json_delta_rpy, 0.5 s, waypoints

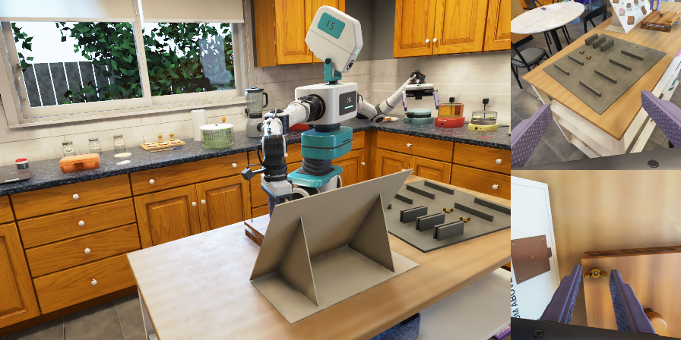R 256 -803 76, 0 1 -100, -80 60 0, 40. L 404 280 313, 27 -82 -50, -95 -30 -3, 128. Base. Camera 771 -1575 535, -58 77 -28, 81 59 -6

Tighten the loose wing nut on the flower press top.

{"right": {"position": {"x": -0.2, "y": -0.6, "z": 0.5}, "rotation": {"roll": 0.0, "pitch": 0.1, "yaw": 49.0}, "grip": 0.00}, "left": {"position": {"x": 0.4, "y": -0.3, "z": -0.2}}, "base": {"forward": -0.7, "left": -0.1, "turn_left": 0.0}}
